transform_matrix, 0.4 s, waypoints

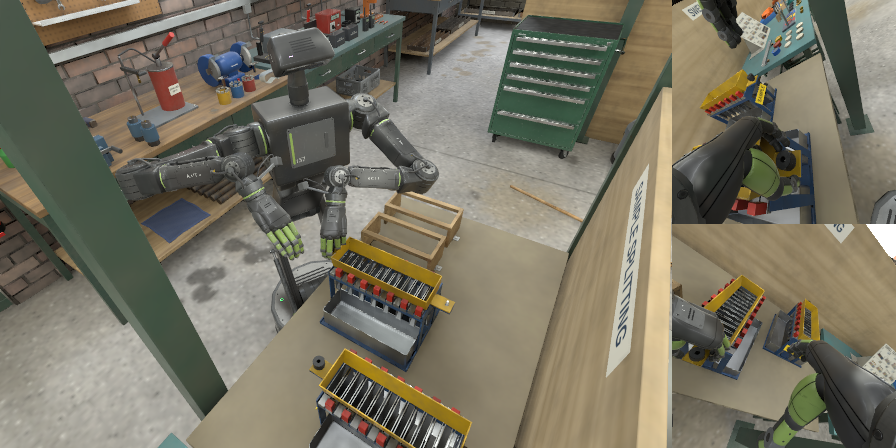R 403 -230 339, 0 0 -100, 94 35 0, 96, tips 15 -22 117, 21 116 118, 4 117 119, -12 117 115, -28 114 95. L 366 -79 203, 0 0 -100, -82 57 0, 44, tips 15 -17 125, 24 -76 125, 6 -77 125, -10 -40 66, -22 -39 60. Base. Camera 1117 -388 1024, -68 30 -67, 44 90 -5
right matrix: -0.345 0.939 0.000 0.403 0.939 0.345 0.001 -0.230 0.001 0.000 -1.000 0.339; gripper: 0.096; thumb: 0.015 -0.022 0.117; index: 0.021 0.116 0.118; middle: 0.004 0.117 0.119; ring: -0.012 0.117 0.115; little: -0.028 0.114 0.095
left matrix: -0.571 -0.821 0.000 0.366 -0.821 0.571 0.000 -0.079 0.000 0.000 -1.000 0.203; gripper: 0.044; thumb: 0.015 -0.017 0.125; index: 0.024 -0.076 0.125; middle: 0.006 -0.077 0.125; ring: -0.010 -0.040 0.066; little: -0.022 -0.039 0.060
base: 0.000 0.000 0.000

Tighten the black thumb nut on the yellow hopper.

right matrix: -0.345 0.938 0.000 0.404 0.938 0.345 -0.001 -0.230 -0.001 0.000 -1.000 0.339; thumb: 0.017 -0.022 0.118; middle: 0.004 0.118 0.119
left matrix: -0.573 -0.819 -0.001 0.366 -0.819 0.573 0.003 -0.079 -0.002 0.003 -1.000 0.203; gripper: 0.035; thumb: 0.015 -0.023 0.125; index: 0.024 -0.072 0.126; middle: 0.006 -0.073 0.126; little: -0.021 -0.039 0.060
base: 0.000 0.000 -0.001
